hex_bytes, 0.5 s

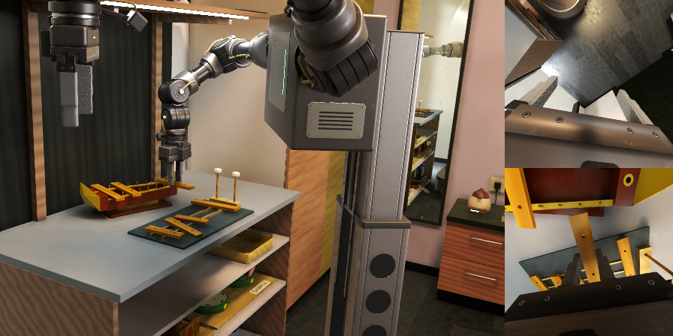R -230 475 1690, 0 100 0, 54 0 84, 27. L -248 121 776, 0 100 0, 13 0 -99, 110. Base. Camera 588, 1 24 97, 100 -5 0

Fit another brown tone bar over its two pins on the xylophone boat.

D045F47F480780AAA1FD8800800800800800800000800800800
